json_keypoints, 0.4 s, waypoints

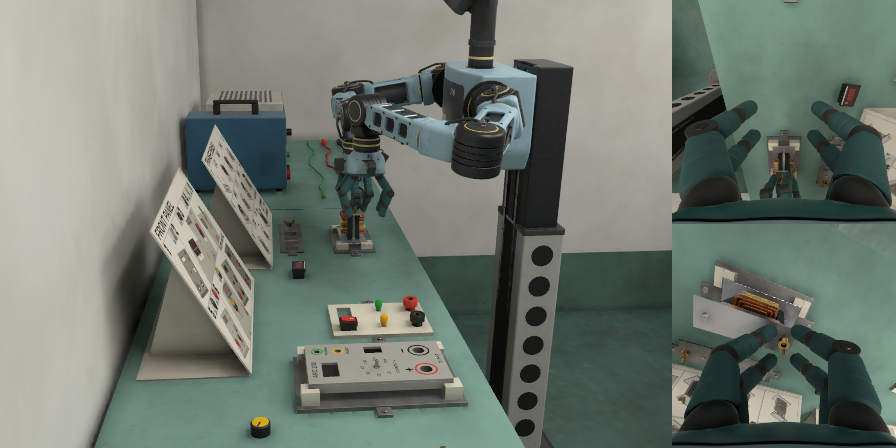R 364 50 114, 0 0 -100, -36 93 0, 13, tips 19 -15 131, 19 15 131, -19 15 131, -19 -16 131. L 363 236 161, 0 0 -100, 100 -1 0, 55, tips 19 36 131, 19 -35 131, -19 -35 131, -19 36 131. Base. Camera 581 1778 635, -9 -95 -31, -100 10 1
{"right": {"points": [363.9, 49.6, 234.1, 369.8, 34.3, 114.1, 358.0, 65.3, 114.1], "thumb": [18.7, -14.5, 130.9], "index": [18.6, 14.8, 130.9], "middle": [-18.6, 14.6, 131.1], "ring": [-18.6, -15.7, 130.8]}, "left": {"points": [362.8, 236.0, 281.0, 400.8, 235.7, 161.2, 325.6, 236.3, 160.9], "thumb": [18.6, 36.0, 130.5], "index": [18.6, -35.4, 130.9], "middle": [-18.6, -35.3, 130.7], "ring": [-18.6, 35.8, 131.0]}, "base": [0.0, 0.0, 0.000]}

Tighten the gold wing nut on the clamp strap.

{"right": {"points": [363.7, 49.8, 233.6, 364.7, 39.9, 113.6, 362.5, 59.8, 113.6], "thumb": [18.7, -6.4, 131.0], "index": [18.6, 7.1, 131.0], "middle": [-18.6, 6.9, 131.1], "ring": [-18.6, -9.5, 130.8]}, "left": {"points": [362.8, 236.1, 281.0, 401.2, 235.9, 161.1, 325.2, 236.4, 160.9], "thumb": [18.6, 36.2, 130.5], "index": [18.6, -35.8, 131.0], "middle": [-18.6, -35.6, 130.7], "ring": [-18.6, 36.4, 131.0]}, "base": [0.0, -0.2, 0.000]}
